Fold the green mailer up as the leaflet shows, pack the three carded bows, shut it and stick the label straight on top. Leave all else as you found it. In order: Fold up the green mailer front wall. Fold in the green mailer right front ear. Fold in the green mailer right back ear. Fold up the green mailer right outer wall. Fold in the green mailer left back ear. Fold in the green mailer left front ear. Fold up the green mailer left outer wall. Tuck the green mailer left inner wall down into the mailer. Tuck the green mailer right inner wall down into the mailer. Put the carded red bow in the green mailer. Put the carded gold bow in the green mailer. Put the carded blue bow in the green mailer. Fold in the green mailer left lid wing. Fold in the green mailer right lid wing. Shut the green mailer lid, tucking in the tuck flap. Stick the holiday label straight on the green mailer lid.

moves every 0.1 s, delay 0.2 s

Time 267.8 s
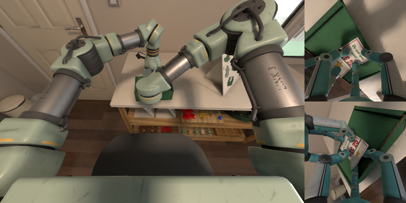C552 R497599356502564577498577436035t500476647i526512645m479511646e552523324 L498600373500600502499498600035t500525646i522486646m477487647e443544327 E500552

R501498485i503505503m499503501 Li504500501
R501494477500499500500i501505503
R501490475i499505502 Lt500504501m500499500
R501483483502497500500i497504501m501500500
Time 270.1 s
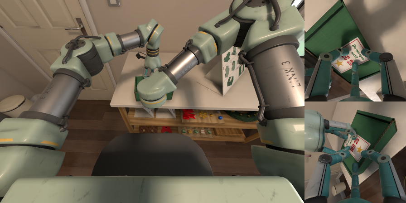C552 R497592349499562579501579438033t500476647i521513647m478512646e553516321 L497600373500600502499498600036t500526647i523488647m477486647e443544327 E500552

R505511525500495500500e516511503
R504516524e509508503 Lt500507502
R502518519e499505502 Li503497501m500501500
R501515509e492500500 L499504501499499500500
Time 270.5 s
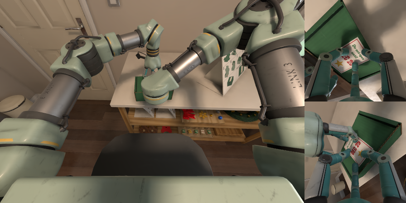C552 R498594354496562579503579438033t500476647i521513647m478512646e557519322 L497600373500600502499498600037t500526647i523487647m477486647e443544327 E500552

R500510498e489496499 L499504504500498500500
R500505489e487491497 L499504507500496500500t500508502
R501503483e487490496 L500504509500495500500i502497501
R501497484m500503501e490488495 L500504509t500505501
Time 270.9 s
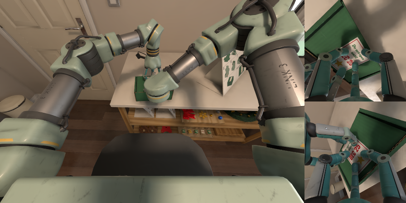C552 R499598359495561579504579439031t500476647i521510646m479511646e556518322 L497599373500600502498498600037t500526647i524487647m477487647e443544327 E500552

R501488487i500505501m500504501e497486494 L500504506499497500500i501502501
R501475491500500500500i501505501m500505501e506480491 Lt500503501i500504500
R500462493i501502501m500502501e511473486 Lt500497499i499505500
R501454493i501499500m500499500e515469482 Lt500495499i498506500
